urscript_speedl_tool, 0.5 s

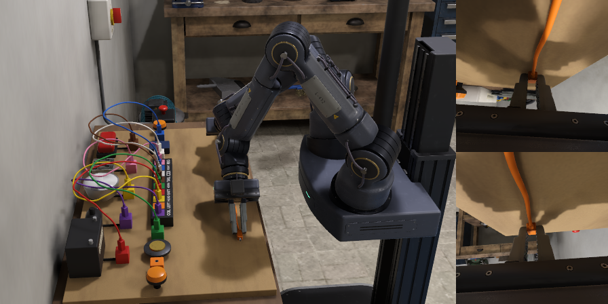R -16 877 1714, -7 64 76, -100 0 -9, 12. L 30 877 1201, 7 65 -76, 100 0 9, 12. Camera 913, 0 48 88, 100 0 0

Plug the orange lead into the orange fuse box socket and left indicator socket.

speedl(in_tool([-0.077, -0.005, -0.077, 0.02, 0.20, 0.25]), a=5) # right
rq_move(255) # right
speedl(in_tool([-0.083, 0.004, -0.072, -0.03, 0.20, -0.23]), a=5) # left
rq_move(255) # left
